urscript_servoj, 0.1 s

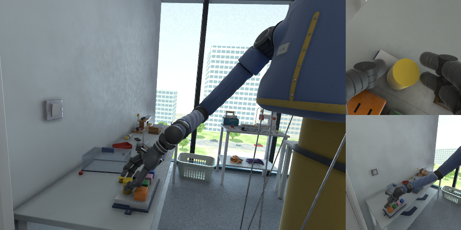R joints 30 30 -65 106 -1 -77 146, 762 -55 90, 65 -6 -76, 14 -97 20, 45, tips 0 -34 176, 15 31 177, -15 35 178. Torso joints 938. Base. Camera 700 582 464, -16 -98 -15, -99 15 7
servoj([0.5164, 0.5296, -1.1413, 1.8436, -0.0126, -1.3432, 2.5416])
rq_move(180)
set_thumb([0.000, -0.034, 0.176])
set_index([0.015, 0.031, 0.177])
set_middle([-0.015, 0.035, 0.178])
set_torso([0.938])
set_base([0.000, 0.000, 0.0000])

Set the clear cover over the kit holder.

rq_move(177)
set_thumb([0.000, -0.035, 0.176])
set_index([0.015, 0.033, 0.177])
set_middle([-0.015, 0.035, 0.179])
set_base([0.000, 0.000, 0.0002])
